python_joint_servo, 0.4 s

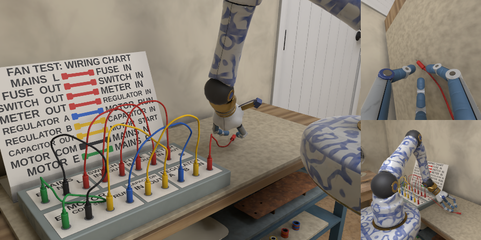R joints -27 54 -7 114 -82 42 -19, 522 -18 62, 35 -64 -69, -34 60 -73, 27, tips 0 -21 146, 18 11 147, -19 11 147. Torso joints 590. Base. Camera -167 764 461, 73 -60 -34, -64 -77 0
arm.servo_j([-0.463, 0.937, -0.114, 1.984, -1.433, 0.727, -0.330])
arm.gripper.move(0.027)
arm.move_thumb(0.000, -0.021, 0.146)
arm.move_index(0.018, 0.011, 0.147)
arm.move_middle(-0.019, 0.011, 0.147)
torso.move(0.590)
base.move(0.000, 0.000, 0.000)

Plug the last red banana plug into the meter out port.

arm.servo_j([-0.470, 0.951, -0.120, 1.984, -1.455, 0.724, -0.307])
arm.move_index(0.018, 0.011, 0.146)
arm.move_middle(-0.019, 0.011, 0.146)
